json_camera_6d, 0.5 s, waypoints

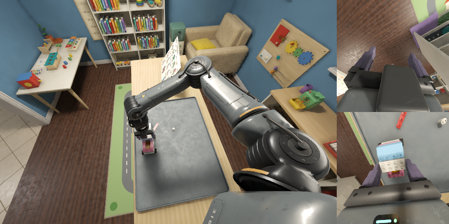R -130 144 738, 0 54 84, 99 -11 7, 69. L -389 851 331, 0 53 85, 58 -69 44, 94. Base. Head -55 58. Camera 832, 0 -53 -85
{"right": {"position": [-0.130, 0.144, 0.738], "rotation": [-0.131, -0.837, 0.531, 0.991, -0.112, 0.068], "gripper": 0.069}, "left": {"position": [-0.389, 0.851, 0.331], "rotation": [-0.818, -0.486, 0.308, 0.575, -0.691, 0.437], "gripper": 0.094}, "base": [0.000, 0.000, 0.000], "head": [-0.958, 1.007]}

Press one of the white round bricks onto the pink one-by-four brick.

{"right": {"position": [-0.124, 0.130, 0.722], "rotation": [-0.149, -0.835, 0.530, 0.989, -0.127, 0.077], "gripper": 0.069}, "left": {"position": [-0.389, 0.851, 0.331], "rotation": [-0.818, -0.486, 0.308, 0.575, -0.691, 0.437], "gripper": 0.094}, "base": [0.000, 0.000, 0.000], "head": [-0.958, 1.007]}
